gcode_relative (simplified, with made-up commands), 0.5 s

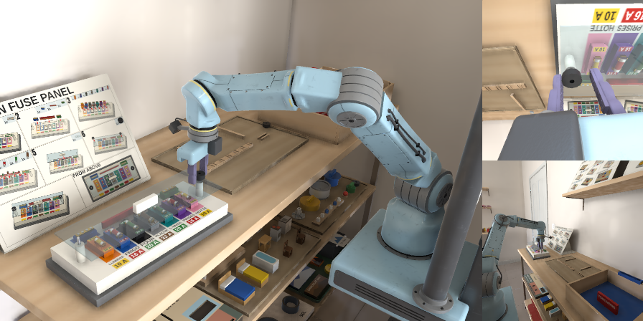R 480 363 110, 1 0 -100, -16 99 0, 38. Base. Camera -170 1140 677, 50 -73 -47, -80 -59 5

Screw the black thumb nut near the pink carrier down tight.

G91 G1 X1.2 Y-3.6 Z-0.7 A0.0 B0.0 C2.8 S38.0
